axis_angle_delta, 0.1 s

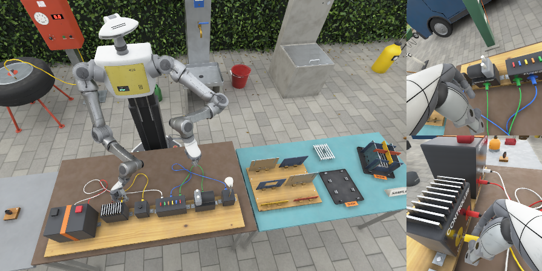R 693 -123 855, 53 17 -83, -5 -97 -23, 1, tips 18 38 121, 19 61 123, 7 49 67, -11 47 60. L 599 311 1075, -16 -8 -98, -88 -45 17, 12, tips 16 -31 122, 18 -71 123, 7 -47 80, -11 -43 71. Base. Camera 1229 276 2114, -60 10 -79, 16 99 1

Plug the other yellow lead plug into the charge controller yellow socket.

right position: 0.5 0.1 0.0; gripper: 0.0; thumb: 0.0 1.3 -0.5; index: 0.2 -1.2 -0.6; middle: 0.0 0.0 0.0; ring: 0.0 0.0 0.0
left position: 0.0 0.0 0.0; rotation: 0.99 0.14 0.03 0.1; gripper: 1.2; thumb: 0.0 0.0 0.0; index: 0.0 0.0 0.0; middle: 0.0 0.0 0.0; ring: 0.0 0.0 0.0
base: 0.0 0.0 0.0
